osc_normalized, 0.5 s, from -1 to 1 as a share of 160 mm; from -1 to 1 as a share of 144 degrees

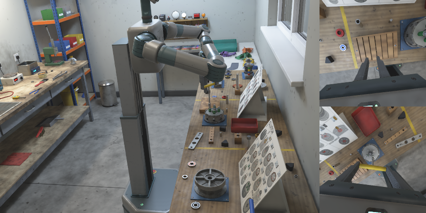R 418 2 256, 0 1 -100, -70 -71 -1, 99. L 378 243 129, 0 0 -100, 1 -100 0, 29. Base. Camera 543 -1889 953, -22 89 -40, 98 20 -10

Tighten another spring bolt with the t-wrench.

[0.016, 0.018, 0.018, -0.002, -0.002, 0.166, -0.38, 0.000, 0.000, 0.000, 0.000, 0.000, 0.000, 0.54, 0.000, 0.000, 0.000]
